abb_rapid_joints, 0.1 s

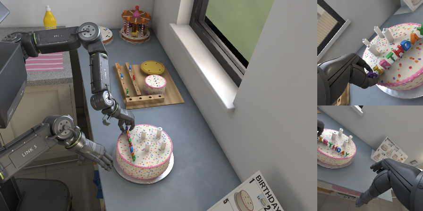R joints 130 72 -120 130 72 -69 61, 462 -261 1132, 0 0 -100, 100 0 0, 81, tips 13 -10 103, 18 89 104, 3 90 105, -11 90 102, -24 88 86. L joints 104 13 -121 99 58 -70 109, 555 21 997, 4 3 -100, -98 -21 -5, 9, tips 13 -24 105, 13 -54 106, 6 -37 58, -9 -34 51, -18 -34 46. Torso joints 783. Base. Camera 564 -818 1909, 10 74 -67, 99 -2 12
T_ROB_R: MoveAbsJ [129.8,71.9,-120.0,130.1,72.1,-68.8,61.5], vmax, fine, tool0;
T_ROB_R: g_MoveTo 80.6;
T_ROB_R: Set_thumb [12.6,-10.4,103.3];
T_ROB_R: Set_index [17.7,89.0,104.3];
T_ROB_R: Set_middle [3.3,89.6,105.3];
T_ROB_R: Set_ring [-10.5,89.9,102.2];
T_ROB_R: Set_little [-23.7,87.8,85.8];
T_ROB_L: MoveAbsJ [104.4,13.2,-120.8,98.7,58.3,-70.1,109.2], vmax, fine, tool0;
T_ROB_L: g_MoveTo 9.2;
T_ROB_L: Set_thumb [12.7,-23.8,104.9];
T_ROB_L: Set_index [12.7,-54.5,105.7];
T_ROB_L: Set_middle [5.6,-36.8,57.8];
T_ROB_L: Set_ring [-8.7,-33.9,51.3];
T_ROB_L: Set_little [-18.4,-33.8,46.1];
Set_torso [783.3];
Set_base [0.0,0.0,0.0];

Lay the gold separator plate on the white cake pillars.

T_ROB_L: g_MoveTo 10.5;
T_ROB_L: Set_thumb [12.9,-23.3,104.9];
T_ROB_L: Set_index [12.5,-55.6,105.7];
T_ROB_L: Set_middle [5.5,-37.8,60.8];
T_ROB_L: Set_ring [-8.7,-33.6,54.2];
T_ROB_L: Set_little [-18.3,-33.8,46.9];
Set_base [0.2,-0.2,0.0];
